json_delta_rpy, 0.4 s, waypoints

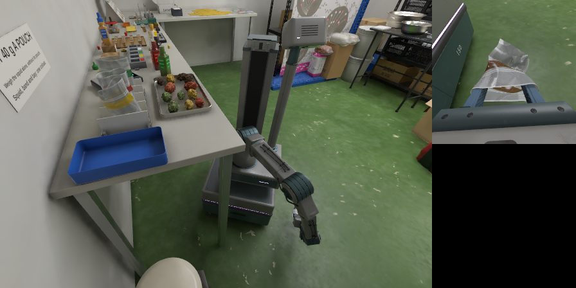R 191 383 153, -84 0 -55, -1 100 2, 63. Base. Camera 894 36 1236, -73 -18 -66, -24 97 0

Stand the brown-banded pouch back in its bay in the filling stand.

{"arm": {"position": {"x": 4.0, "y": -0.6, "z": 18.7}, "rotation": {"roll": -0.8, "pitch": -1.7, "yaw": -0.1}, "grip": 0.58}, "base": {"forward": -0.1, "left": 0.0, "turn_left": 0.0}}
